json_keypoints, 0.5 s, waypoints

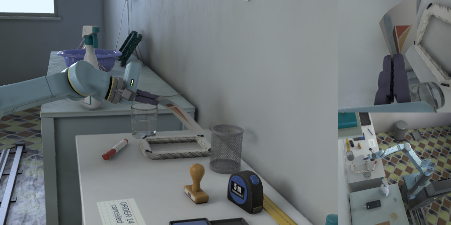R 328 674 946, 2 96 -28, 36 -26 -90, 1. Base. Camera 1372 442 1207, -93 24 -26, 25 97 3
{"arm": {"points": [326.5, 558.3, 979.4, 324.6, 676.4, 955.8, 332.2, 670.8, 936.7]}, "base": [0.0, 0.0, 0.000]}

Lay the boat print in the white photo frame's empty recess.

{"arm": {"points": [310.2, 602.4, 966.4, 311.2, 720.0, 940.4, 312.0, 714.1, 921.3]}, "base": [0.0, 0.1, 0.000]}
